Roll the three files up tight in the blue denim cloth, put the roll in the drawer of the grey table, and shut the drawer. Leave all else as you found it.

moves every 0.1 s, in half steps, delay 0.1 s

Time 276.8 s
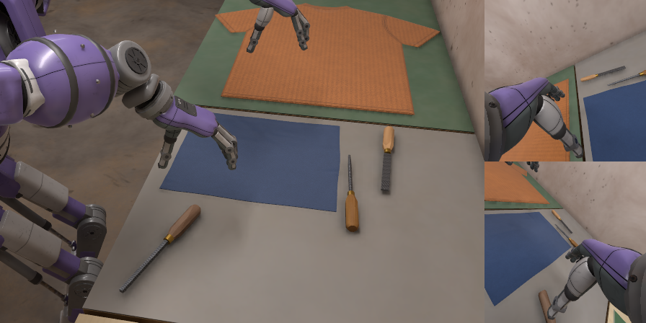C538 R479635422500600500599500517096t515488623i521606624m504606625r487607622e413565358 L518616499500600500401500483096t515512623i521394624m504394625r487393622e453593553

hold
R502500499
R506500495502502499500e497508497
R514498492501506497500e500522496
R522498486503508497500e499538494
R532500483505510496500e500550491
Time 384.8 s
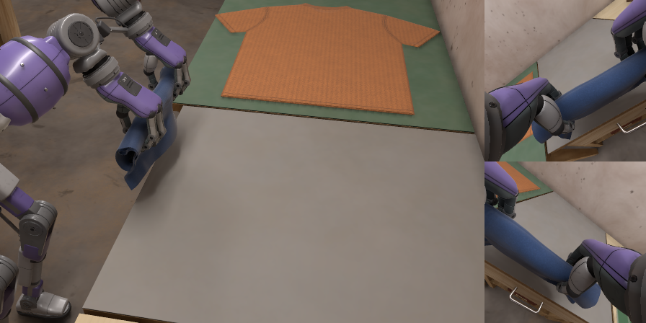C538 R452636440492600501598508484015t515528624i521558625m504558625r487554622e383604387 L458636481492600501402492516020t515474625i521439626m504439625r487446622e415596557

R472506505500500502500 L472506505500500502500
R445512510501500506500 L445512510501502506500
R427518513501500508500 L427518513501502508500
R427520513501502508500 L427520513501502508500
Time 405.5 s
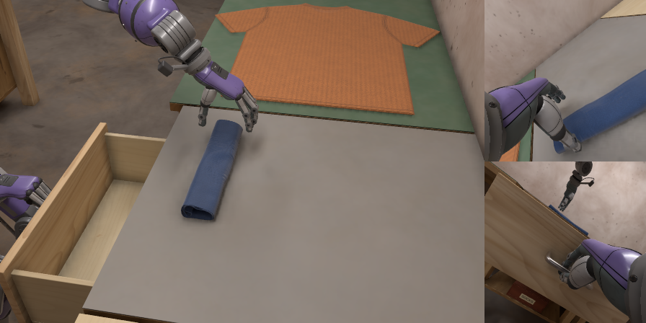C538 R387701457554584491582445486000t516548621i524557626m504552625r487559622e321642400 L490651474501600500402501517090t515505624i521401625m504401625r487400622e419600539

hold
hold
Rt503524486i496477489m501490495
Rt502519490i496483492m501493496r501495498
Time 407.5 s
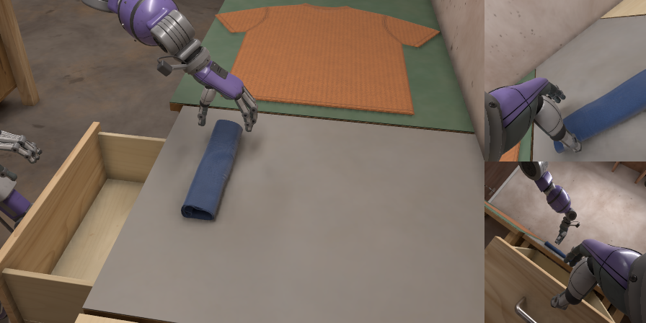C538 R383664458569572506572431506075t515502624i522592625m504592625r488593621e319629381 L490651474501600500402501517090t515505624i521401625m504401625r487400622e419600539

R598472491500504502500e553508501
R608480489499510506500e563514509
R611480485500512510500e563512513
R608478479500512512500e563506511
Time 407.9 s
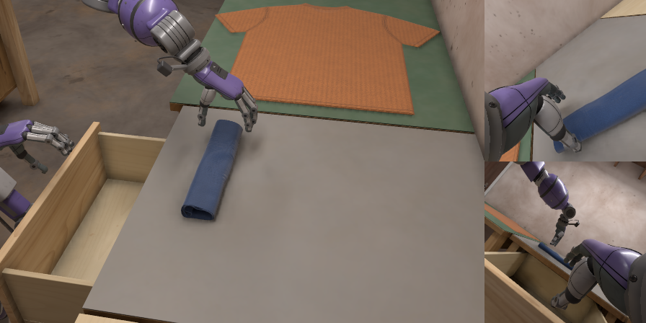C538 R405659456566575502575434502075t515502624i522592625m504592625r488592622e331631382 L490650474501600500402501517090t515505624i521401625m504401625r487400622e419600539

R606474469501514516500e568496504
R601470460502514522500e571488500
R598466455502514524500e572480496
R597468453502514526500e575476497
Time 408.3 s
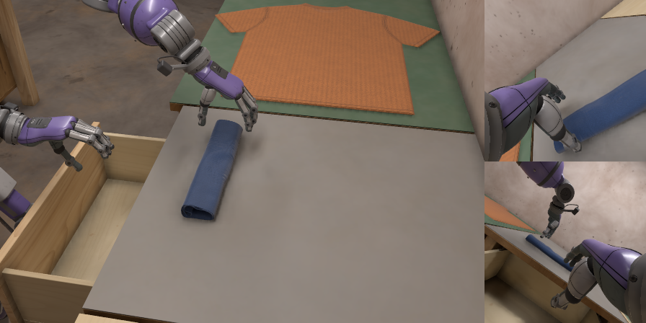C538 R427653448555584497583445494075t515502624i522592625m504592625r488592622e346629382 L490651474501600500402501517090t515505624i521401625m504401625r487400622e419600539

R598468455502514526500e576470503
R602472456503512528500e581468508
R606482465503510530500e582468516
R611494473504506532500e586468528
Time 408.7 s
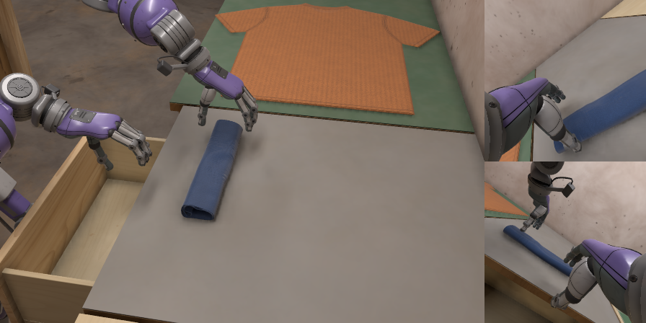C538 R448648438536593494592463485075t515502624i522592625m504592625r488592622e363622384 L490651474501600500402501517090t515505624i521401625m504401625r487400622e419600539

R613502482506502533500e588466537
R613508486506500533500e587464548
R604508490505500530500e582464553
R596508491505500528500e577460558
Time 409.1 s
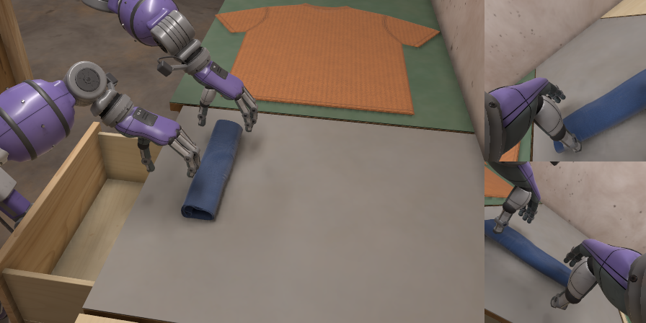C538 R471649435513599498598487483075t515502624i522592625m504592625r488592622e381614393 L490651474501600500402501517090t515505624i521401625m504401625r487400622e419600539

R574510493504500522500
R552506493502500514500
R526508496
R508504499500500502500
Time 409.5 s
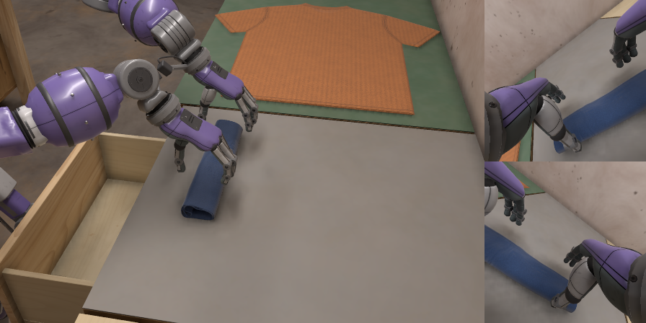C538 R482651434501600500599499483075t515502624i522592625m504592625r488592622e391609402 L490651474501600500402501517090t515505624i521401625m504401625r487400622e419600539

hold
hold
R500524500t500497500i499502500m500503500r500503500 L500522500
R500546498t500492500i499507500m500508500r500508500 L498546500
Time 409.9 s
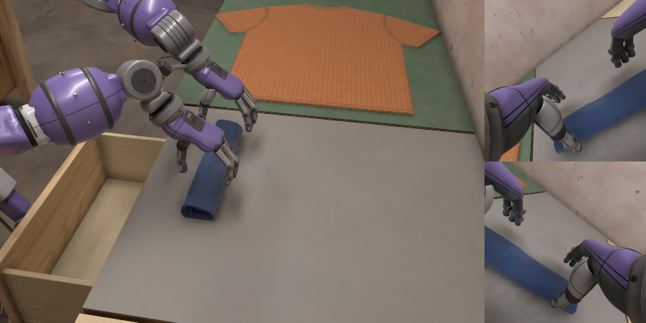C538 R482652434501600500599499483076t515501624i521593625m504592625r488593622e391609402 L490652474501600500402501517090t515505624i521401625m504401625r487400622e419601538

R500556500i500507500 L498556500
R500550500 L500550500
R500546500 L500544500
R498540498 L500538500
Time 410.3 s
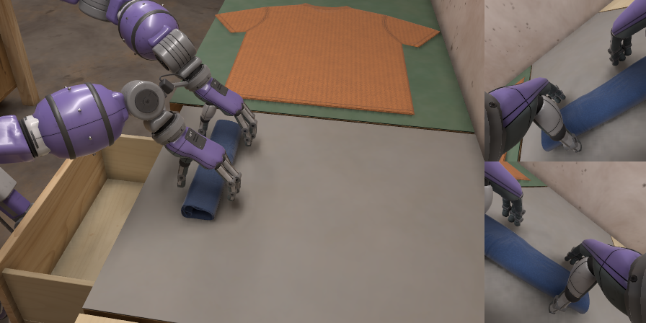C538 R482663434501600500599499483091t515494624i521600625m504599625r488600622e389613405 L490663474501600500402501517090t515506624i521401625m504401625r487400622e417605536

R500522500 L500524500
R500508500
hold
Rm501500501
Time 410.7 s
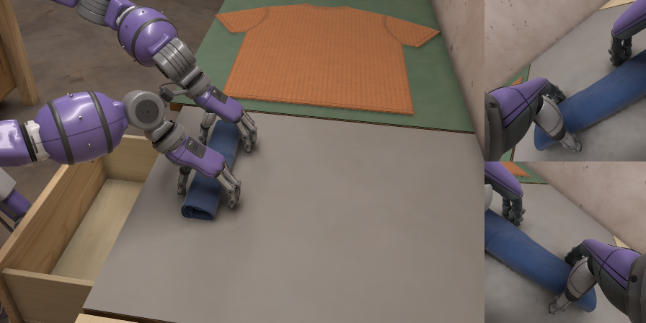C538 R482665434501600500599499483091t515494624i521600625m503599625r488600622e389614405 L490665474502600500402502517090t515506624i521401625m504401625r487400622e416607536

Rt500503500i500497500m501496501r500497500 Lt500497500i500504500m500503500r500502500
R500504500t500509500i500491500m501491501r500492500 L500504500t500491500i500510500m500509500r500508500
Rt500512500i500488500m500487500r500488500 L500502500t500488500i500513500m500513500r500512500
Rt500512500i500489500m500488500r500488500 Lt500487500i501513500m500513500r500512500
R498504500t500513500i500488500m500488500r500488500 Lt500487500i500513500m500512500r500512500
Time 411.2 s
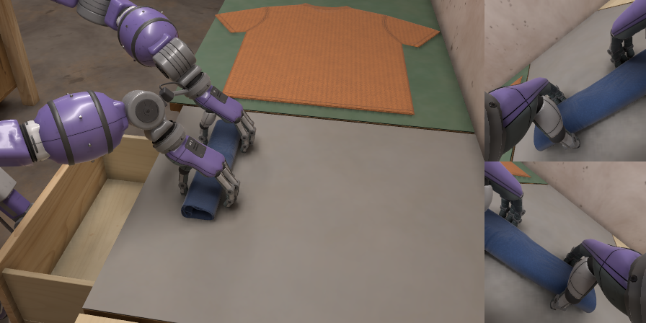C538 R482665434501600500599499483071t515502624i521587625m504589625r488588622e389614405 L490665474501600500402501518069t515498624i521415625m504412625r487412622e416606535

R500504500t500513500i500488500m500488500r500488500 Lt500487500i500513500m500512500r500512500
Rt500512500i500488500m500488500r500488500 Lt501487500i500512500m500512500r500512500
Rt501512500i500488500m500488500r500488500 Lt501487500i500512500m500512500r500512500
Rt501512500i500494500m500490500r500495500 Lt501500500i500499500m500512500r500508500
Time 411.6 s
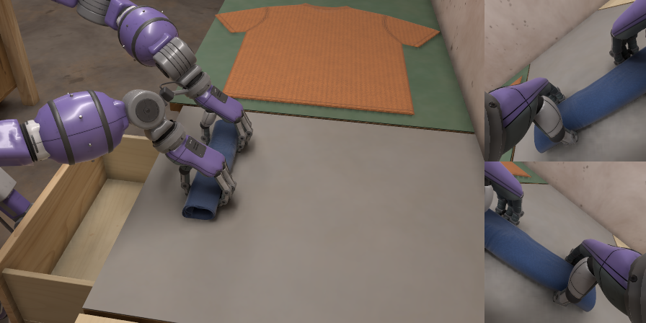C538 R482665434501600500599499483049t514510624i521575626m504574625r488575622e389614405 L490665474501600500402501518054t515493624i521423626m504424626r487426622e416606535

Rt501499500i500493500m500495500r500494500 Lt501484499i500508498m501503499r500503500
Rt501506500i500495499r500493500 Lt502469495i500516496m501505497r500502499
Rt502521497i499486497m500494498r500492500 Lt503458490i499522495m501508497r500502500
Rt503536492i499480494m500491497 Lt503461490i499521495m500509498r500504500
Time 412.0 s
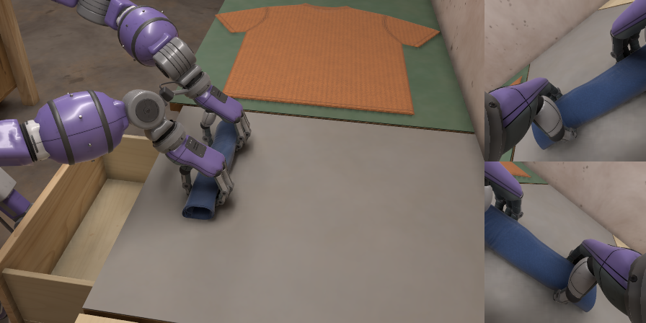C538 R482665434501600500599499483037t515515624i521565625m504568625r488567622e389614405 L490665474501600500402501518021t516470622i521437623m505433623r487430622e416606535

Rt503539488i499481493m500489496r500495499 Lt503475491i499516495m500510498r500507500
Rt503529490i500483494m500491498r500494500 Li500517495m500508498r500508500
Rt501514496i500486497m500495500r500494500 Lt502484494i500516496m500508499r500508500
Rt500503500i500491499m500498501r500494500 Lt501487496i500513497r500506500
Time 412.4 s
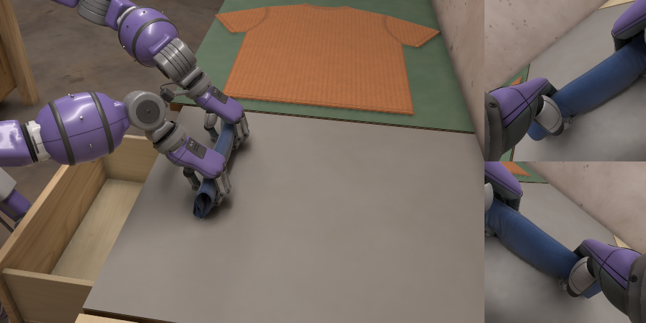C538 R482665434501600500599499483005t516538620i521558623m504557622r488559622e389614405 L490665474501600500402501517010t516464621i521440623m504439623r487439622e416606536

Rt500501501i499492500m500499502r500495500 Lt501491498i500510498m500505500r500505500
Rt500501500i500493499r500495500 Lt500494499i500508499r501505499
Rt500502500i500494499m500499501r500495500 Lt500496499i500506499m500503500
Rt500502500i500494499 Lt500498500i500504500r500504499
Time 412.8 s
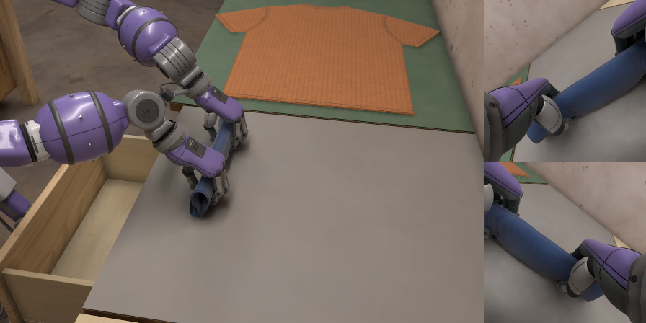C538 R482665434501600500599499483012t515530623i521557625m504556624r488553622e389614405 L490665474501600500402501517012t516468623i521442625m504441624r488443622e416606536

Rt500502500i500495499 Lt500498500m500502500
Rt500502500i500496500m500500501r500498499 Lt499499501i500502500m500501501r500503500
Rt500502500 Lt499499500
Rt500502500 Lm500501500r500503500
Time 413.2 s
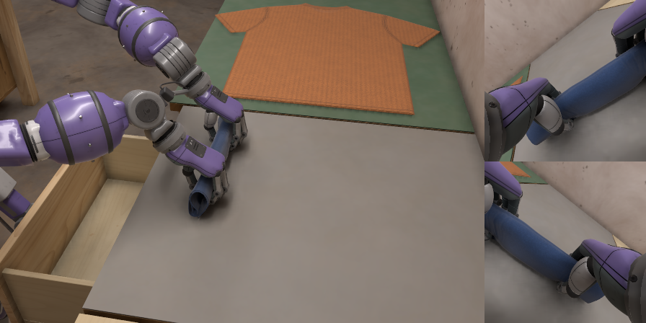C538 R482665434501600500599499483014t515527624i521557626m504556625r487551621e389614405 L490665474501600500402501517013t516470624i521442625m504441625r487445622e416606536

Rm500499500r500498500 Lm500502500r500502499
Lt499500500
Lr501502499
Lr501501500
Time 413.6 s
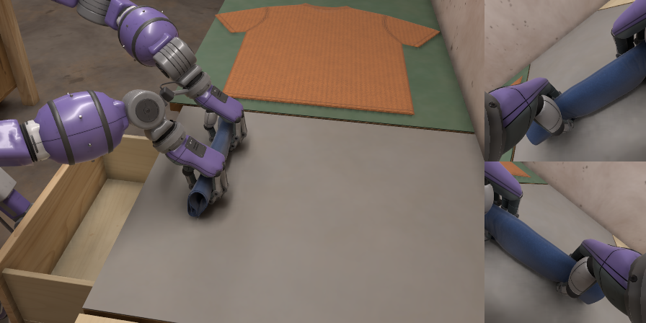C538 R482665434501600500599499483014t515527624i521556626m504555625r487550622e389614405 L490665474501600500402501517014t515471624i521442625m504442626r487446622e416606536

R498502500t500503500 L498500502i500502500
R498482500 L496482503
R496460499 L492460503t500499500
R487448498i500496499m500499500r500499500 L484446503e507476527
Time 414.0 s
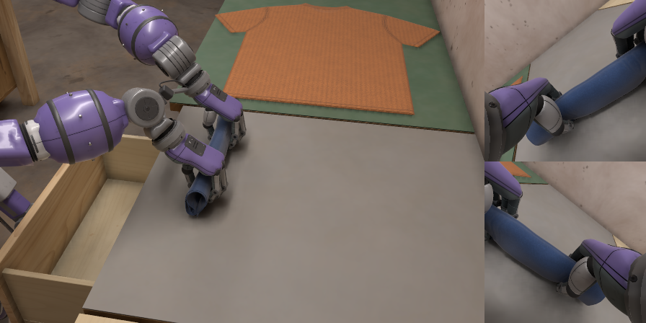C538 R482661434501600500599499483015t515526625i521557626m504555625r487549622e389613404 L489661475501600500402501517015t515472624i521442626m504443626r488446622e417605538

R473454499e491488469 L468454504
R445470497e472500454 L442470504
R416484498t500504499i500496499r500499500e454514445 L417484500500500502500
R396494498e441520443 L398492499
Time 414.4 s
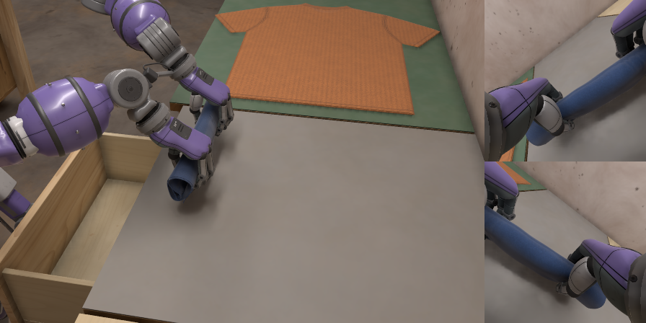C538 R470654434501600500599499483014t515526625i521556626m504554625r487549622e383614395 L478654475501600500402501517015t516472624i521442626m504443626r488447622e416604546

R394496498500500502500e440516448 L394494500
R392500499e441512451 L392498500500500502500
R392504497501500504500 L392504499501500504500
R393510494 L394510496
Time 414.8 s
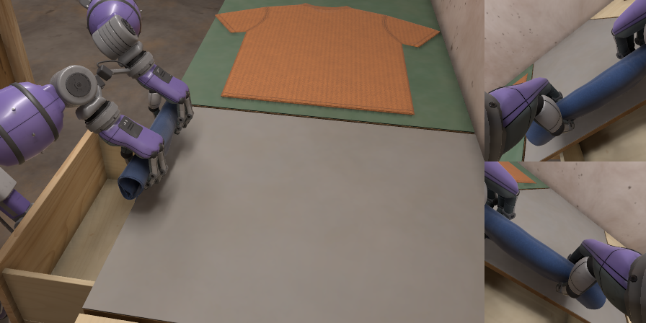C538 R448654434501600500599499483014t515526625i522556626m504554625r487549622e370617384 L455654475501600500402501517015t516472624i521442626m504443626r488447622e412607553

R395518490501500506500 L395520492501500506500
R403532489501500506500 L403532491501500506500e483530497
R417544488501500508500 L415544488501500508500e484530493
R440564492502500510500 L440560492501500508500e482532491
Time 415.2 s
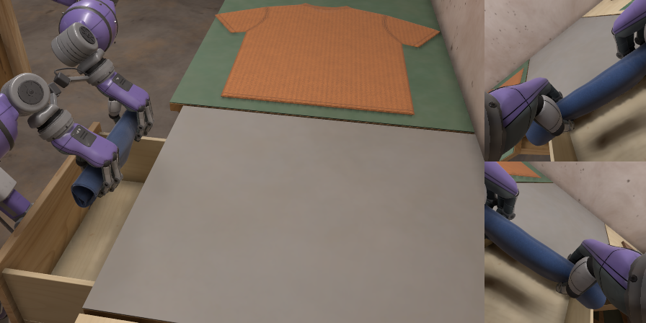C538 R428660432498600501599503483014t515526625i522556626m504554625r487549622e356618377 L435660473497600500402497517015t516472624i521442626m504443626r488447622e408614553

R461580495502500510500 L461578495502500510500e478534492
R479594498502500510500 L480594499502500512500e476532492
R492602499502500510500 L490604500502500512500e478532492
R496608501501500508500 L496608501501500508500e478532490
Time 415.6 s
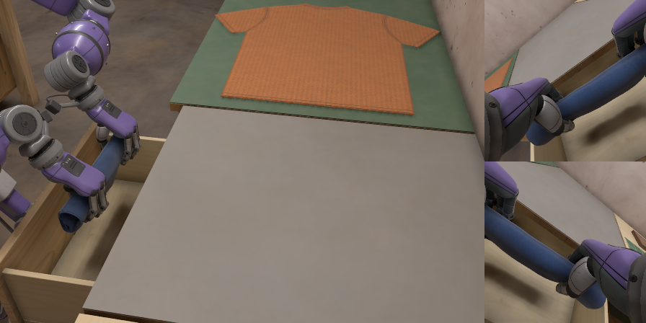C538 R422679431490600502598510483014t515526625i522556626m504554625r487549622e351623378 L429679472490599502402490517015t516472624i521442626m504443626r488447622e403621551

R496610501501500506500 L498608502501500504500e475534486
R500600500 L500600500e475530484
R502592500 L502594502e478528481
R508572499500500498500 L510574498e484522480
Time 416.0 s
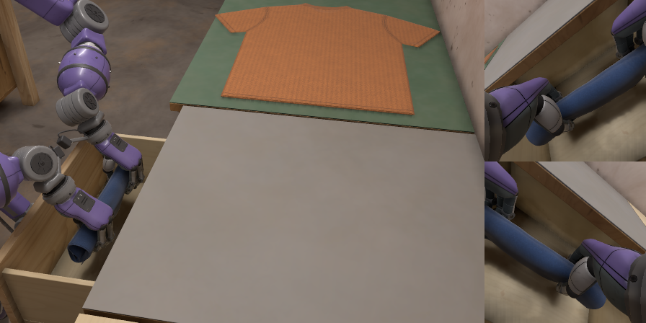C538 R422701431488599502598513483014t515526625i522556626m504554625r487549622e350629384 L428700472488599502402487517015t516472624i521442626m504443626r488447622e399627548

R516558497 L520558499500500498500e490516479
R528548495499500496500 L528548495499500496500e494510477
R532544495499500494500 L532544495499500494500e496510474
R530534495499500492500 L530534495497500492500e496508478
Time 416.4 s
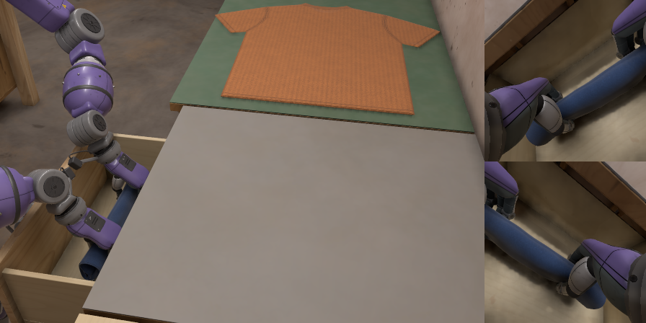C538 R427712430490599502598510483014t515526625i522556626m504554625r487549622e352633390 L434712472490599502402490517015t516472624i521442626m504443626r488447622e397630542

R524522496498500490500 L524522496496500490500
R516510497 L514510498
L504504499
hold
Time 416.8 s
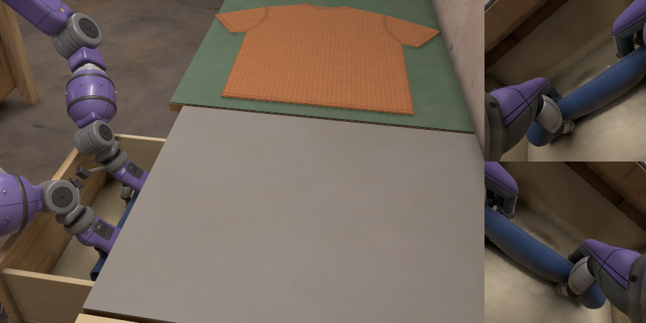C538 R430715430494600501598506483014t515526625i522556626m504554625r487549622e353634392 L437715471494600501402494517015t516472624i521442626m504443626r488447622e396631540

hold
L500500500
Rt500498501i500506501m500509502r499510502 Lt499505501i500493501m500492501r499491501
Rt500486501i500521501m500525502r498525502 L500498500t499517501i500478501m500478501r499476502
Rt500478500i499531500m500528501r498540500 Lt499524500i500474500m500474500r500466500
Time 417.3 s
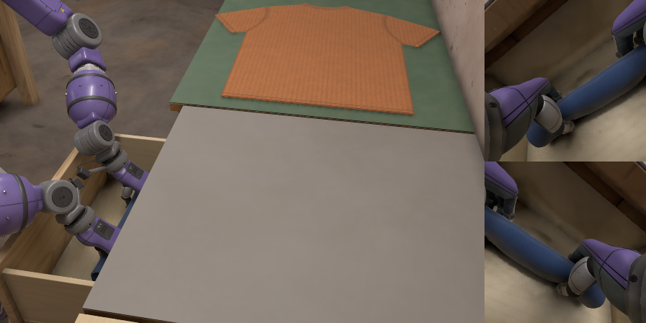C538 R430715430494600501598506483027t515521626i522563627m504564627r486560624e353634392 L437715471494600501402494517030t515478625i521433627m504433627r487436623e396631540

Rt500480499i500526499m500528498r501528498 Lt500520499i499479499m500476499r501476499
Ri499523496m500520497r503514498 Li499482498m500485499
Rt500496499i499515496m500514497r502507498 Li500491499m500493499r500493499
Ri500506498m500504499 Li500497500
